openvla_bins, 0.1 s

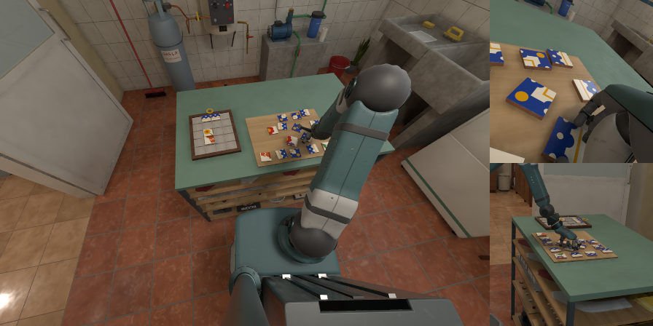R 339 -143 905, -17 37 91, 60 -69 40, 29, tips 16 17 109, 16 78 109, 7 43 69. Base. Camera 723, 0 -50 -87

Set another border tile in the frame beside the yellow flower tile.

128 128 128 134 127 140 37 128 128 128 128 128 128 128 128 127 128 128 128
